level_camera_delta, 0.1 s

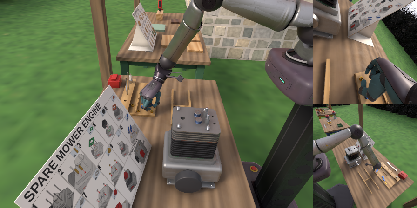R -8 598 780, 0 100 0, -70 0 -71, 9, tips 18 30 107, 17 64 108, 6 43 74, -10 40 66, -22 39 60. Base. Camera 628, 1 59 81, 100 -3 0

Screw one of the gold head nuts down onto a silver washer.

R500503500500499500500t499501500i500500500m500500500l500500500
